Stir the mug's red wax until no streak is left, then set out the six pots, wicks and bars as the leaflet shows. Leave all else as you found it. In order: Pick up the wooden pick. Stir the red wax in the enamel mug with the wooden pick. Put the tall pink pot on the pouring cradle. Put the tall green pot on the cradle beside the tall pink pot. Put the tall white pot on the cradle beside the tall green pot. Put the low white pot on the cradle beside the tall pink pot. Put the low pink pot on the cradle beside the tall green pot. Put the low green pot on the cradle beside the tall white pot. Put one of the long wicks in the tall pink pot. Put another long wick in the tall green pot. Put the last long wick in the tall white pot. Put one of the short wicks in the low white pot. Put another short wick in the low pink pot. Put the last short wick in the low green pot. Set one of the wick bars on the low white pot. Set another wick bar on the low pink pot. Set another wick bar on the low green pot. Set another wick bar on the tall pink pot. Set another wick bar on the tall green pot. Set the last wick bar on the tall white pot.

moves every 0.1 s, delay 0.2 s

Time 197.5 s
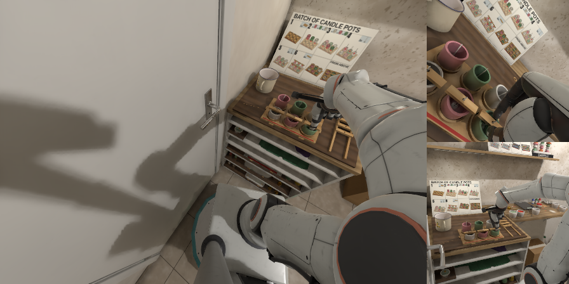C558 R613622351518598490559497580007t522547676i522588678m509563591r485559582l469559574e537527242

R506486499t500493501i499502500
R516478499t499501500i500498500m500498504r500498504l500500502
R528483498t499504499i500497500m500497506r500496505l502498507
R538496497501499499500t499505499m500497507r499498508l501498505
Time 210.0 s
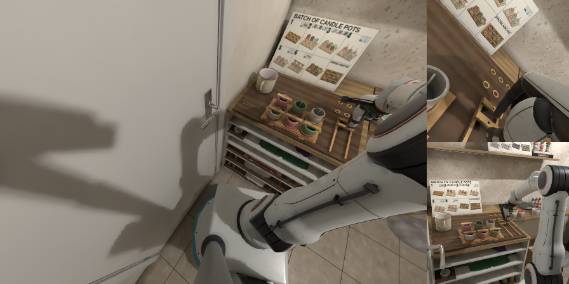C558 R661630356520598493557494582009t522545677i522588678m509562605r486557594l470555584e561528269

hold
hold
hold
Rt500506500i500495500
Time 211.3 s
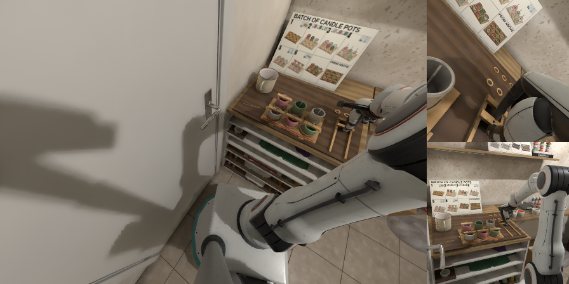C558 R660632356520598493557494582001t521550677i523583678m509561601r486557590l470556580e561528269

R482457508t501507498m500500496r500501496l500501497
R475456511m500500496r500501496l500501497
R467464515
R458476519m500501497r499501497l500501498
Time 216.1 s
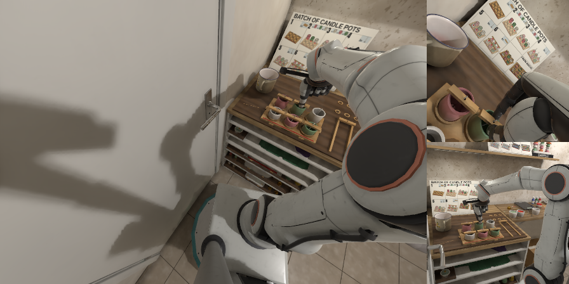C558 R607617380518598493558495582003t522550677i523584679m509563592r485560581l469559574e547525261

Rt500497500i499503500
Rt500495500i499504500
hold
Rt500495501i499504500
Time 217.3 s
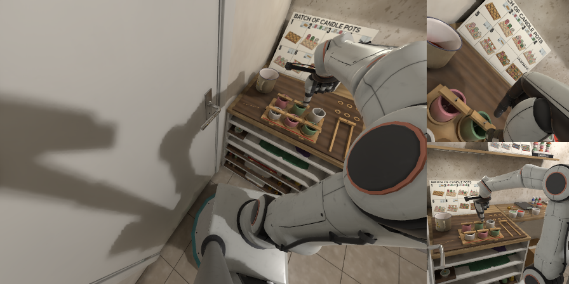C558 R613610378518598493558495582011t521544677i521591678m509561598r487557587l469557579e547525260

R553502485t499498501i499500501m500500503r500500502l501500502
R554503485t500501500i500498500m499500500l501500500
R554504485500500498500t500504499i501496499m500500497r500501497l500500497
R552508485t500499500i500499500m500500501r500500501l500499500
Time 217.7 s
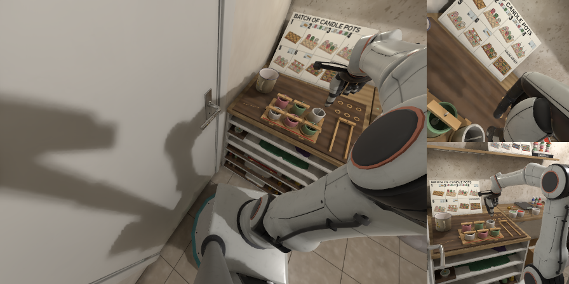C558 R636609372518598493557496582007t521547676i522588678m509562605r486557593l470556584e552526265

R549516486i500501500l500500501
R543528488i499503501
R536539489
R523534492
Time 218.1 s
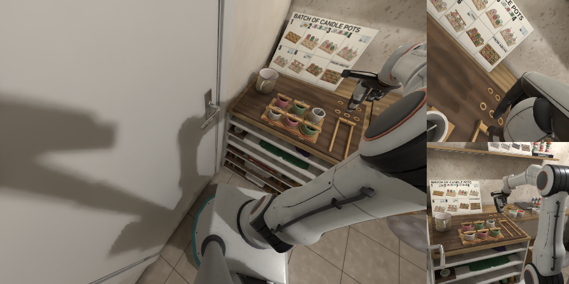C558 R658614366518598493557495582007t521546676i522587678m509561605r486557594l470555584e561528272

R509518496501500498500
hold
hold
R499499500
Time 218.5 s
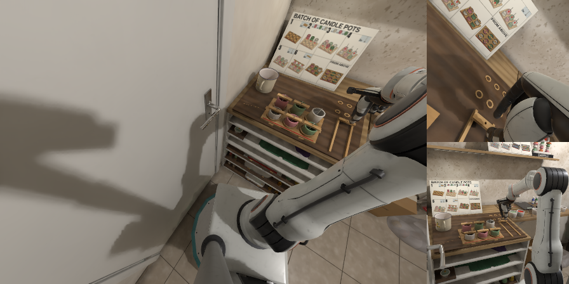C558 R666626364519598493557495582008t521545677i522588678m509562606r486557594l470556585e565530274

hold
hold
R499499500
hold
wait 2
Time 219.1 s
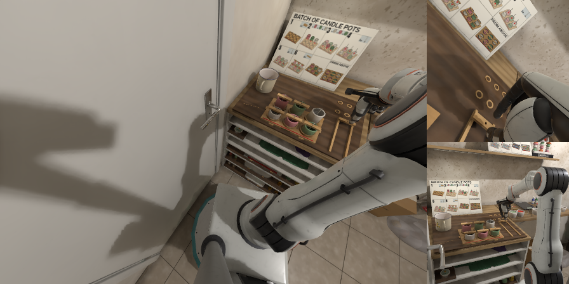C558 R666626364520598493557494582008t521545677i522588678m509562606r486557594l470556585e565530274

R500508501
R501516502
R501517501
R500511500
R499506499
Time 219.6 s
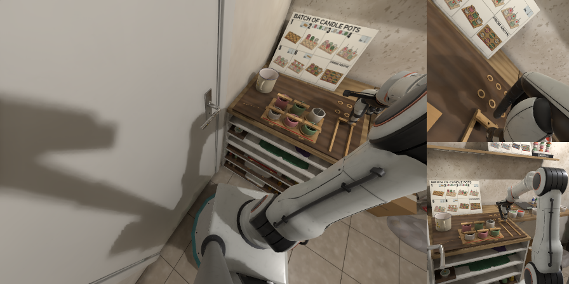C558 R667630365520598493557494582008t521545677i522588678m509562606r486557594l470556585e567530276

hold
hold
hold
Rt500506500i501494500
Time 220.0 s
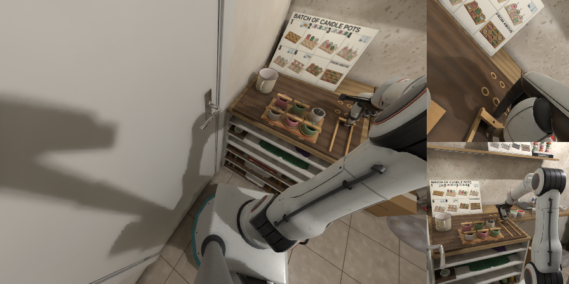C558 R667633365520598493557494582008t521545677i522588678m509562606r486557594l470556585e568531276

hold
Ri501494500
Rt500502499i500497499m500500499r500500499l500500499
Rt501506498i501494498m500500496r500500496l500500496
Rm500499495l501500496
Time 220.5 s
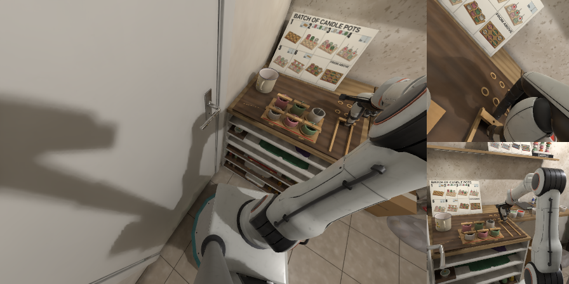C558 R667633365520598493557494582002t521549677i523584679m509562606r486557594l470556585e568531276

R500498499t501507498i501494498m500500495r500500496l501501496
R500495499m500500495r500500496l501501496
R495487500m500500495r500500496
R485476501m500500496r500501496l500501497
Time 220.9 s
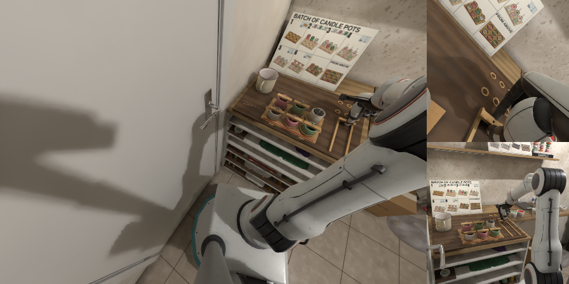C558 R667632365520598493557494582001t522550676i523583678m509562601r486557589l470556580e567531276

R475471502m500500496r500501496l500501497
R465473502m500500496l500501497
R459477503m500501496r499501497
R457479503
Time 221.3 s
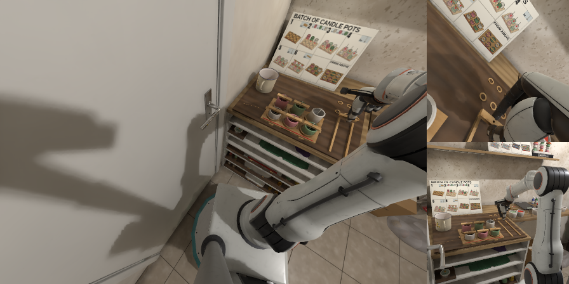C558 R659623365520598494557493582001t522550676i523583678m509562595r486558584l470558576e559528270

R457481503r499502498l500501499
R457481503
R456480504
R456481503
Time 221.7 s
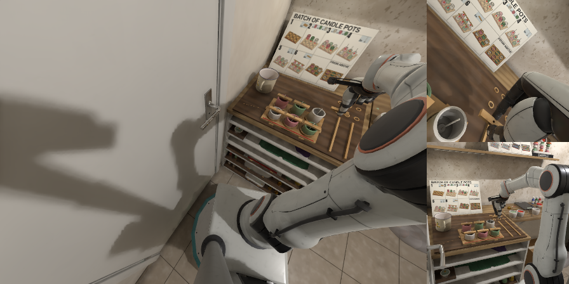C558 R641614367521598494557493582002t522550676i523583678m509563592r486559582l469559574e549526262

R466486503
R484493501
R497499500
hold
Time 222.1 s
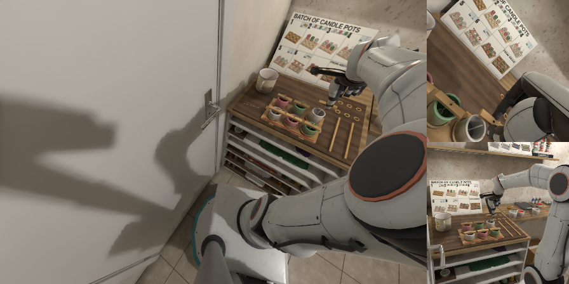C558 R625607368521598494557493582002t522550676i523583678m509563592r485560582l469559574e545525256

hold
hold
R500504499500501501500
R500509499
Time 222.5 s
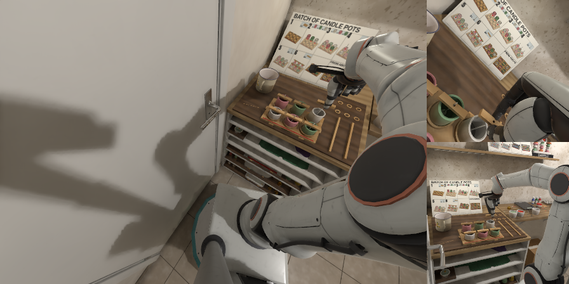C558 R625607368520598493557494582002t522550676i523583678m509563592r485560582l469559574e545525256

R501510499500501501500
R500507499
R500506499
R500506500
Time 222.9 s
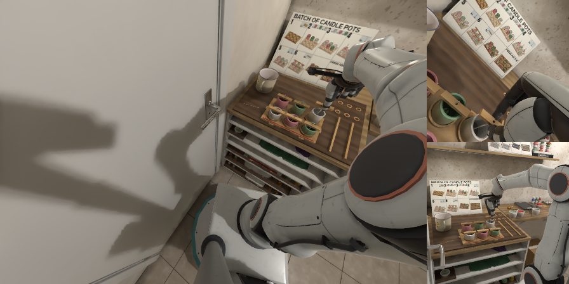C558 R625611368518598493558495581002t522550676i523583678m509563592r485560582l469559574e545525257

R500506500
R499506499
hold
hold
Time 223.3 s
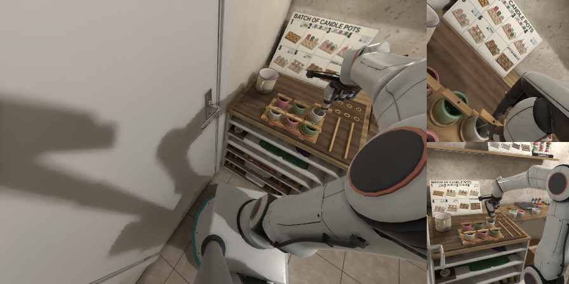C558 R625613368518598493558495581002t522550676i523583678m509563592r485560582l469559574e546525257

hold
hold
R500502500498500501500
R500505500497500502500
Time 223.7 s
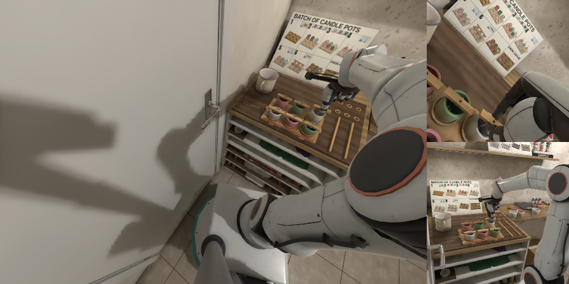C558 R625614368519598493558495581002t522550676i523583678m509563592r485560582l469559574e546525257

R499507500
R500506499499500501500
R500504499
R500503500
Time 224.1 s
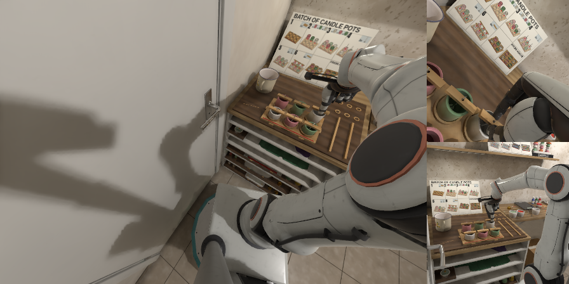C558 R625617368516598490558499581002t522550676i523583678m509563592r485560582l469559574e547525260

hold
hold
hold
Rt500503499i500497499
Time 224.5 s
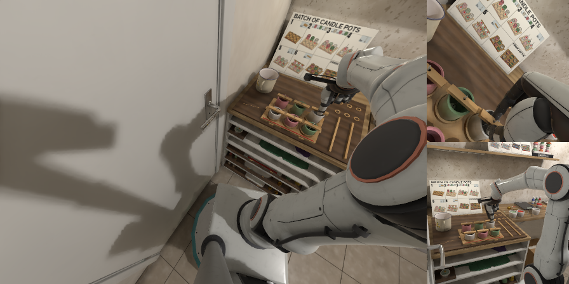C558 R625618368516598490558499581002t522550676i523583678m509563592r485560582l469559574e547525260

Rt500499500i500499500
Ri500501500
Rt500498500i500502500
Rt500498500i500503500
Rt500497500
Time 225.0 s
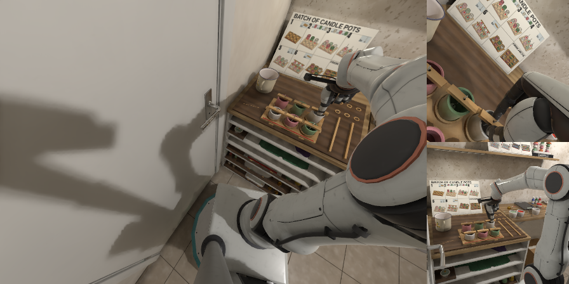C558 R625617368516598490558499581004t522549676i523584678m509563592r485560582l469559574e547525260

Ri499503500
Rt500496500
R500489499i499503500
R500471499
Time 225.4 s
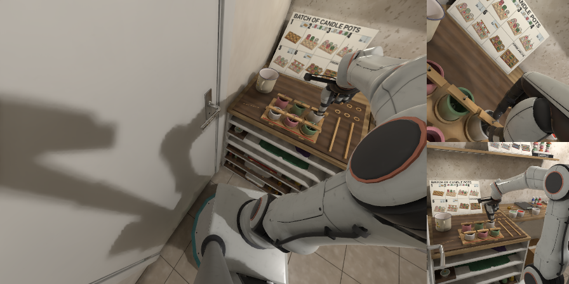C558 R625617368516598490558499581005t522548676i522586678m509563592r485560582l469559574e547525260

R500467499m500500503r500499502l500499502
R500482499t500500501m500497505r500498506
R500496500m500496506r501499506l501497505
Ri500499500m500497506r501499504l500499504
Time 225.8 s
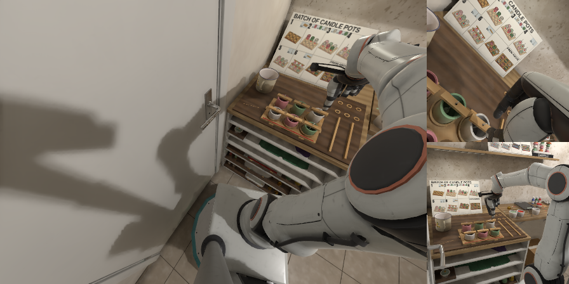C558 R625607368516598490558498581010t521544676i522589678m510562595r486559584l469558576e546525258

Rm499500503r500500503
R497495494501496499500t500494500i499505500m499500503r499500503l500500502
R491488485502490499500t500489500i499511500m500501503r499500503l501500502
R486481477502485499500t500484500i499516500r500500503l501500502
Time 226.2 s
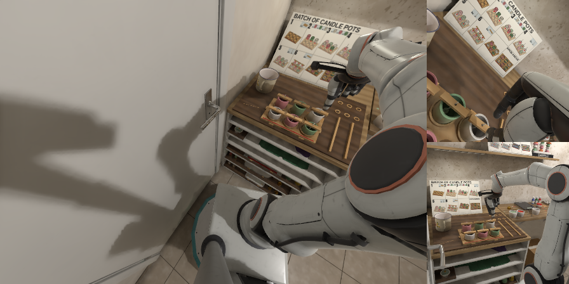C558 R624607367517598490556498583009t521544677i522589678m509559600r486558589l469557580e545525256

R485480475502483499500t500482500i500518500m500501502r500500503l501500502
R486480476502484500500t500486500i500514500m499501502l500500502
R486481476502484500500i500508500m499502503r500499502
R486481476502484500500l500499502
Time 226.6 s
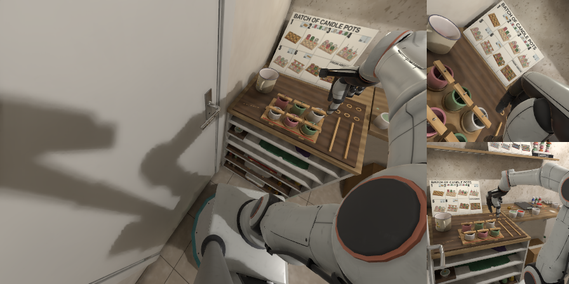C558 R618599358521598498535494593039t521524677i521609678m509560603r486558593l469557582e536527244

R486481475502484500500l501499501
R489485481501487501500l501499501
R494492491500493501500
hold
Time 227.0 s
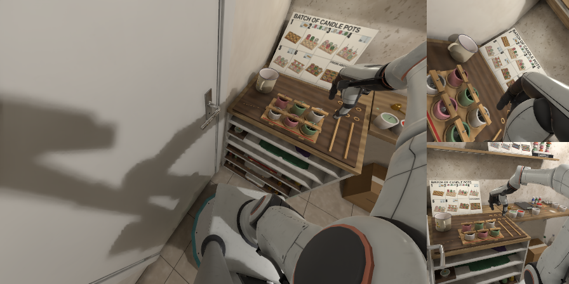C558 R613591349522597507513490599045t521521677i521612678m508562605r486557594l470556584e527529238

hold
hold
hold
hold
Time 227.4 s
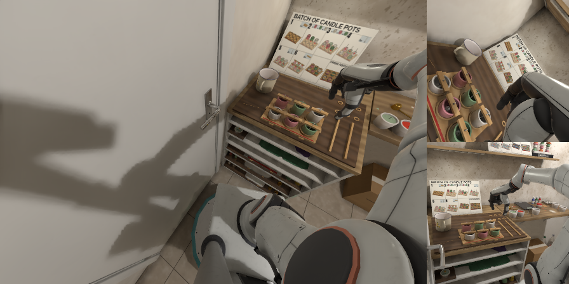C558 R612591348521597507511491599045t521521677i521612678m508562605r486557594l470555584e527529238

hold
hold
hold
hold
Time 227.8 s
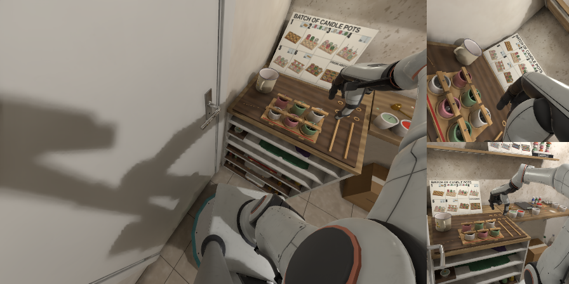C558 R612591348521598507512491599045t521521677i521612678m508562605r486557594l470555584e527529238

hold
hold
hold
hold
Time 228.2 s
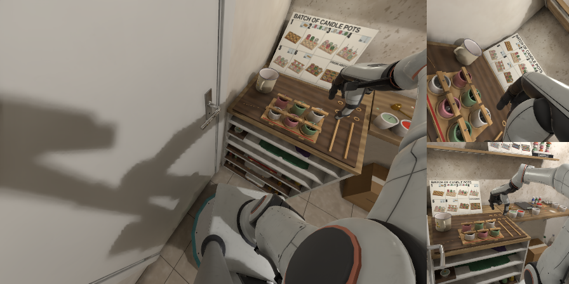C558 R612591348521598506512491599045t521521677i521612678m508562605r486557594l470555584e527529238

done
